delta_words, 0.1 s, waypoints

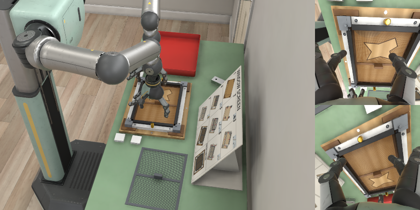R -19 1096 1107, 1 100 -1, -89 1 46, 100, tips 0 -61 145, 23 100 132, 0 56 147, -23 102 129. L -30 1097 1301, -2 100 1, 98 2 -20, 100, tips 0 61 145, 23 -102 129, 0 -57 146, -23 -103 129. Base. Camera 2025, 0 69 72, 100 0 0

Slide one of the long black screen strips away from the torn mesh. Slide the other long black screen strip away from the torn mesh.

R right 30 down 2 away 25 tipaway 0 close 19t500508500i500503497m500486498r500500500 L left 20 down 2 near 21 cw 1 tipright 1 close 19t500492500i500500500m500514499r500500499 B500500500
